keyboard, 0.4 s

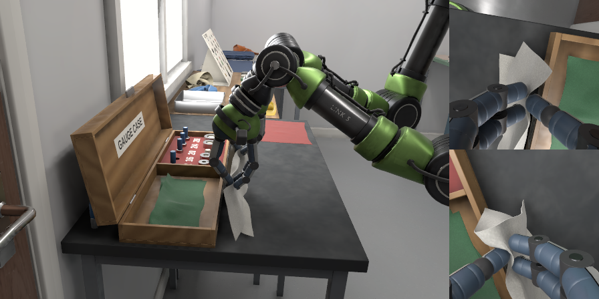R 62 340 880, 0 100 0, 97 0 -26, 0, tips 0 -21 144, 12 -5 144, -12 -5 144. L 29 342 716, 0 100 0, -100 0 0, 0, tips 0 10 146, 12 -6 147, -12 -5 147. Base. Camera 464, 1 36 93, 100 -3 0

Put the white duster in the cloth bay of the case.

R> a31 f4 w2 L> a29 f6 w2
